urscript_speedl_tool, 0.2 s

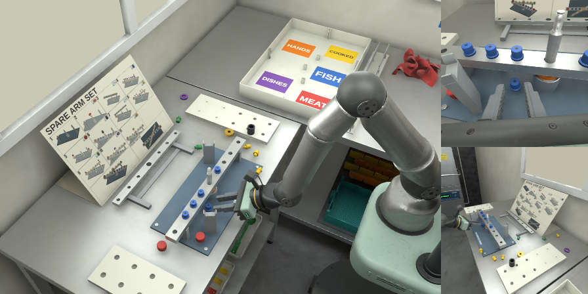R 1 1042 742, -84 50 20, 23 1 97, 28. Camera 1089, 0 73 68, 100 0 0

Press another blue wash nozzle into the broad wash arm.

speedl(in_tool([-0.003, 0.002, 0.081, 0.00, 0.00, 0.00]), a=5)
rq_move(190)
